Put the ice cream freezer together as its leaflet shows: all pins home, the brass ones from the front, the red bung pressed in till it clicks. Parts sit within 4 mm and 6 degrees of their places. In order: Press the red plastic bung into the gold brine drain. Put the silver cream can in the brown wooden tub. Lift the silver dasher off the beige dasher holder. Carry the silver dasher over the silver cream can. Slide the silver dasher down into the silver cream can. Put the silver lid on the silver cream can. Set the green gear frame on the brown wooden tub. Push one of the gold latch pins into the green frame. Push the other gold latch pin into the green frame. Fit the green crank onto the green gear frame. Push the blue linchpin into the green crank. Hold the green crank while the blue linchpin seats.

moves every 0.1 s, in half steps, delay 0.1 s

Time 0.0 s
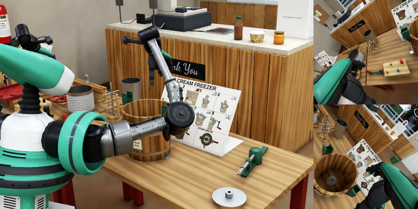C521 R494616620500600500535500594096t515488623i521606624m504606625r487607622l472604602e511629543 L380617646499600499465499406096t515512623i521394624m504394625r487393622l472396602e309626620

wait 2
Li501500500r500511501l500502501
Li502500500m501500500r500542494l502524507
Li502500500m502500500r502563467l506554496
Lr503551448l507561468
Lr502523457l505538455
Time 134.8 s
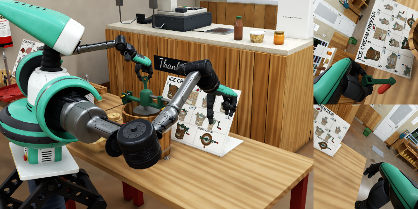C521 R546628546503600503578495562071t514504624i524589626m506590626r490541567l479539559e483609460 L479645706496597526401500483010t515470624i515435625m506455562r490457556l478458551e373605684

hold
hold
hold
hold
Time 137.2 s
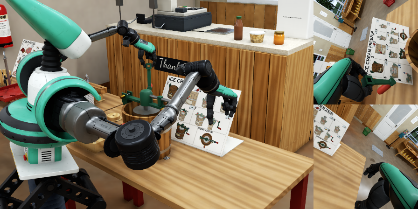C521 R546628546503600503578495562071t514504624i524589626m506590626r490541567l479539559e483609460 L486623695503596529400500510010t515470624i515435625m506455562r490457556l478458551e381601684

L542464425506552499500e539484499
L542476425504552498500
L541484424504552498500
L541494424504552498500
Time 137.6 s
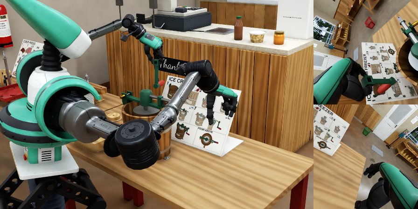C521 R546628546503600503578495562071t514504624i524589626m506590626r490541567l479539559e483608460 L497617676517594528414500552010t515470624i515435625m506455562r490457556l478458551e390598684

L541498424504552498500
L539502423504550498500
L538506424504550498500e550500490
L536510423502552497500e554504487
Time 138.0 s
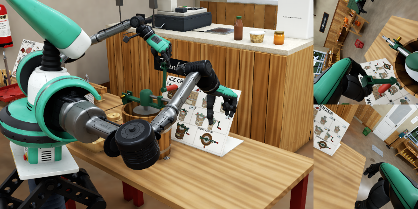C521 R546628546503600503578495562071t514504624i524589626m506590626r490541567l479539559e483608460 L505618662527594523437499577010t515470624i515435625m506455562r490457556l478458551e401599682

L537512422502552494500e556506484
L536516423502552494500
L535516425502552497500
L535522425502552497500
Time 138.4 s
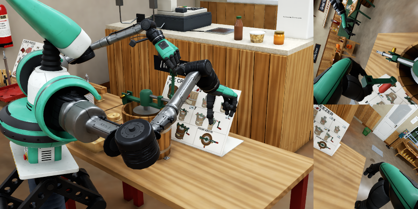C521 R546628546503600503578495562071t514504624i524589626m506590626r490541567l479539559e483608460 L514622642537592510477499597010t515470624i515435625m506455562r490457556l478458551e414601677

L536524423502550494500
L533528424499550494500e562510464
L531528424499552494500
L528530428499552494500
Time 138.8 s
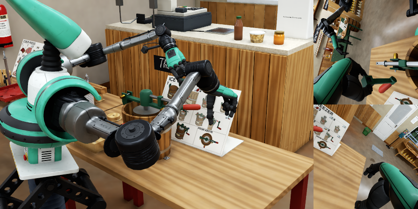C521 R546628546503600503578496562071t514504624i524589626m506590626r490541567l479539559e484609460 L521629625542591494516500599010t515470624i515435625m506455562r490457556l478458551e428604669

L527530427499550494500
L523536429499550494500
L518538433499552494500
L509540443499550494500
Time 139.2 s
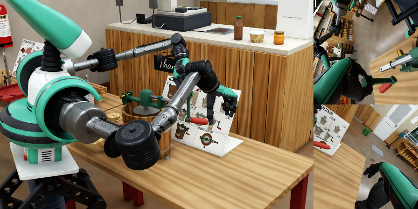C521 R546628545503600503578495562071t514504624i524589626m506590626r490541567l479539559e484609460 L526636611540589478548500588010t515470624i515435625m506455562r490457556l478458551e442607655

L497538457498546496500
L481528485499534497500
L470516509499520497500e490506515
L477506513
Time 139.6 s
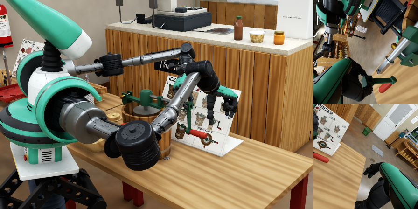C521 R546628545503600503578495562071t514504624i524589626m506590626r490541567l479539559e484609460 L522642606535588467569500572010t515470624i515435625m506455562r490457556l478458551e445610650

hold
hold
hold
hold
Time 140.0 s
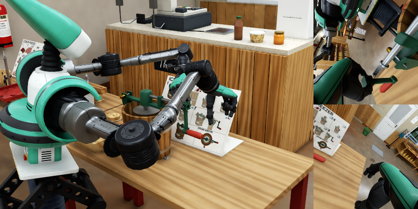C521 R546628545503600503578495562071t514504624i524589626m506590626r490541567l479539559e483609460 L521643606535588467569500572010t515470624i515435625m506455562r490457556l478458551e444610651

hold
L495498508
L490500515499500502500
L489502517
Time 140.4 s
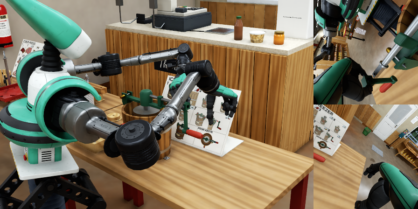C521 R546628545503600503578495562071t514504624i524589626m506590626r490541567l479539559e483608460 L520643608534588467569501572010t515470624i515435625m506455562r490457556l478458551e444610652

L490502515
L490500512
L491498511
L491498511
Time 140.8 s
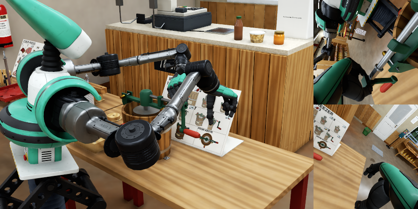C521 R546628545503600503578495562071t514504624i524589626m506590626r490541567l479539559e483609460 L518643611534588467569501572010t515470624i515435625m506455562r490457556l478458551e442611655

L490498508
L491496506
L493496507
L493496507
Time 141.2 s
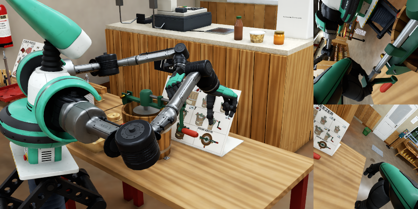C521 R546628545503600503578495562071t514504624i524589626m506590626r490541567l479539559e483609460 L517643613534588467569501572010t516470624i515435625m506455562r490457556l478458551e440612657

L491496506
L490496508
L490496508
hold
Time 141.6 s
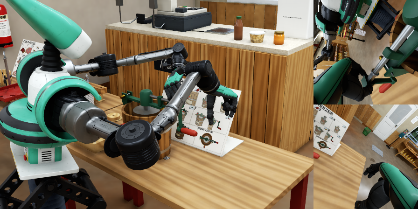C521 R546628545503600503578495562071t514504624i524589626m506590626r490541567l479539559e483609460 L515643614534588467569501572010t516470624i515435625m506455562r490457556l478458551e439612658

L496496502
hold
hold
L491496506
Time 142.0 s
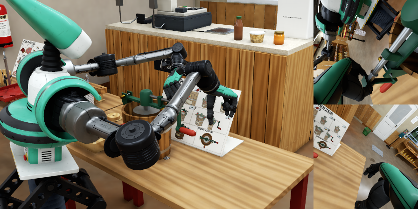C521 R546628545503600503578495562071t514504624i524589626m506590626r490541567l479539559e483609460 L515643614534588467569501572010t516470624i515435625m506455562r490457556l478458551e438612659

L485498512500502500500
L483498515
L483498515
L484498513
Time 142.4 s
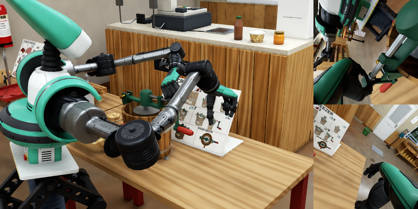C521 R546628546503600503578495562071t514504624i524589626m506590626r490541567l479539559e483608460 L512643617533588466570501571010t516470624i515435625m506455562r490457556l478458551e436613661

L485498512e488494514
L490498508
hold
hold
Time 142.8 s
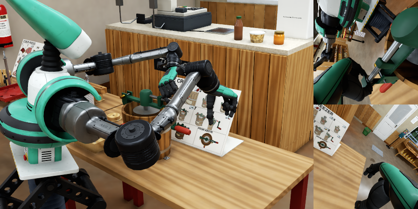C521 R546628545503600503578495562071t514504624i524589626m506590626r490541567l479539559e483608460 L510643619533588466570501571010t515470624i515435625m506455562r490457556l478458551e434612663

hold
Lt501485495i502514496
Lt501495499i501505499
Lt500501500i500499500
Lt500501500i500499500
Lt500502500i500499500
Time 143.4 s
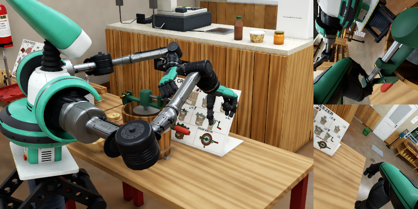C521 R546628545503600503578495562071t514504624i524589626m506590626r490541567l479539559e483608460 L510643619533588466570501571013t515472624i515433625m506455562r490457556l478458551e434612663

L500500500t500502500i500498500
Lt500507500i500494500m500500502r500501501l500501501
Lt500509500i500492500m500501506r500501502
Li500494500m500502507r500502506l500502505
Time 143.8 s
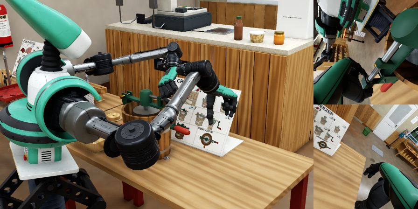C521 R546628545503600503578495562071t514504624i524589626m506590626r490541567l479539559e483608460 L510643619533588466570501571021t515478625i515427625m506456565r490458557l478459552e434612663

Li500498500m500501507r500501504l500501504
Lm500500506r500501507l501502504
Ll501501503
hold
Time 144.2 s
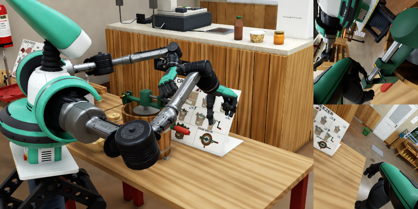C521 R546628545503600503578495562071t514504624i524589626m506590626r490541567l479539559e483608460 L510643619533588466570501571026t515481624i515425625m506457573r490459564l479461557e434612663

Lm500500501r500500502l500500502
hold
Ll500500501
hold
L500496500
L500476500
L498456499
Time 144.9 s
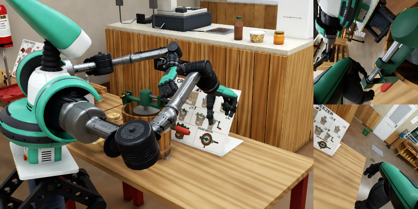C521 R546628546503600503578495562071t514504624i524589626m506590626r490541567l479539559e483609460 L510641619533588466570501571026t515482624i515425625m506457574r490459566l478461559e434612663

L498448499
L497452501
L500470500
L500490500
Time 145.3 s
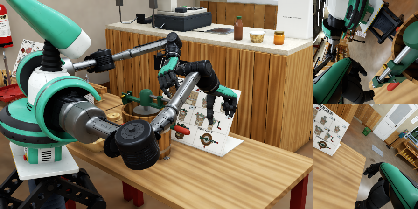C521 R546628545503600503578495562071t514504624i524589626m506590626r490541567l479539559e483608460 L510632619533588466570501571026t515482624i515425625m506457574r490459566l478461559e435608662

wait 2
Lt500501500i500498501m500500501
Lt500507501i501491502m499499512
Lt500518501i504480501m499489532
Lt500526500i504476499m499460547
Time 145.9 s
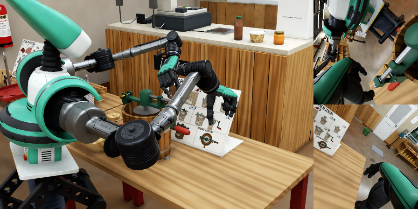C521 R546628545503600503578495562071t514504624i524589626m506590626r490541567l479539559e483608460 L510632619533588466570501571039t515489626i516414627m505456589r490459566l478461559e435608662

Lt500523498i504483498m500439537
Li503489497m501450517
Li504496499
Lm501492499
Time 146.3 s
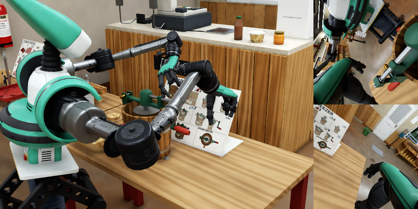C521 R546628545503600503578495562071t514504624i524589626m506590626r490541567l479539559e483608460 L510632619533588466570501571096t515511623i521398625m506398626r490459566l478461559e435608662

hold
hold
hold
L487482506502498501500t500491501i500505501m500505500
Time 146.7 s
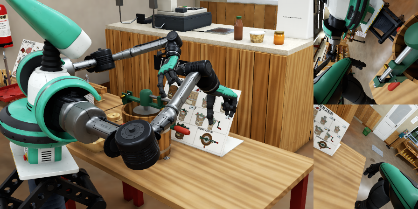C521 R546628545503600503578495562071t514504624i524589626m506590626r490541567l479539559e483608460 L510632619533588466570501572096t515512623i523395625m506394625r490459566l478461559e435608662

L469464511502492504500t500485501i500511501m500511500
L441464524504482505500t500485501i500512501m500512500e445488547
L416474533507476507500t500488500i501511500m500512500e415492564
L403488539506472509500t500488500i501510500m500512500e401498564
